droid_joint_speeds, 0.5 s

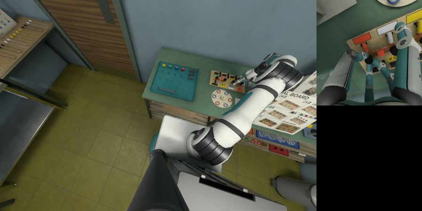R joints 29 65 56 0 59 -42, 678 -342 54, 0 0 -100, 97 23 0, 16, tips 0 -17 146, 91 -30 144, 9 13 146, -9 13 146, -98 -32 141. Torso joints 698. Base. Camera -3 201 818, 35 10 -93, 28 -96 0

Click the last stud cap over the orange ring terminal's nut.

[0.00, 0.04, -0.04, 0.00, 0.00, 0.00, 1.00, 0.000, 0.000, 0.000, 0.000, 0.000, 0.000, 0.000, 0.000, 0.000, -0.002, -0.001, 0.002, 0.000, 0.000, 0.000, -0.001, 0.000, 0.000, 0.000]
